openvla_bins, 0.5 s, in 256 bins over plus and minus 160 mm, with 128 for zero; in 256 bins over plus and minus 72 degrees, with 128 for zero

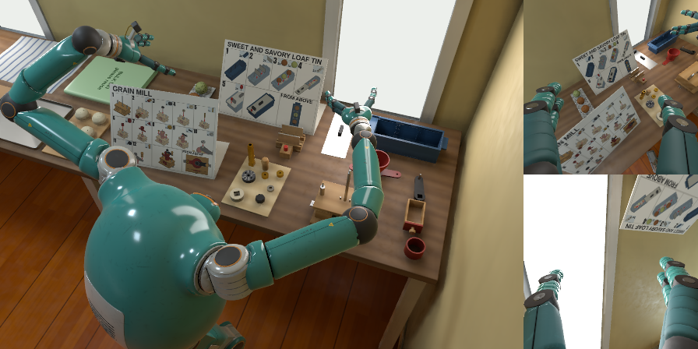R 287 -258 1492, -3 -72 70, -99 13 9, 126, tips 0 -75 146, 12 74 147, -12 74 147. L -304 -352 1372, 62 -3 78, 54 74 -40, 126, tips 0 75 145, 12 -74 147, -12 -74 147. Base. Camera 1338, -4 -63 -77

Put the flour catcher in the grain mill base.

186 184 130 94 186 47 255 128 128 128 128 128 128 128 128 128 128 128 128 128 128 128 255 128 128 128 128 128 128 128 128 128 128 128 128
